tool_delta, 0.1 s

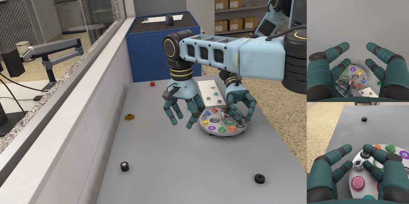R 267 478 751, -1 39 -92, -100 0 2, 20, tips 19 -18 131, 19 18 131, -19 19 131, -19 -19 131. L 47 387 613, 0 100 -1, -83 0 56, 30, tips 18 23 131, 19 -23 131, -19 -22 131, -19 23 131. Base. Camera 531, -5 46 89, 99 11 0

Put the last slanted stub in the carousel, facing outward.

R503500499500500500501t500500500i500500500m500501500r500500500 L500500500500500500499t500500500i500500500m500500500r500500500 B500500500
